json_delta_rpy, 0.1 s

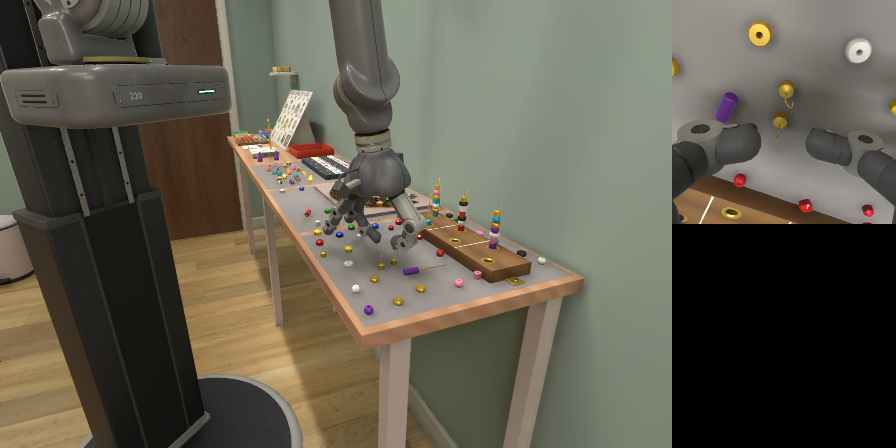R 436 225 848, 10 11 -99, -96 29 -6, 29, tips 0 -27 158, 30 125 157, 0 25 160, -30 125 156. Base. Camera 693 -368 1138, -49 79 -36, 86 52 -3

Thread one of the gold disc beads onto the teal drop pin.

{"arm": {"position": {"x": 0.6, "y": -14.4, "z": -5.1}, "rotation": {"roll": -1.2, "pitch": 2.1, "yaw": 0.4}}}
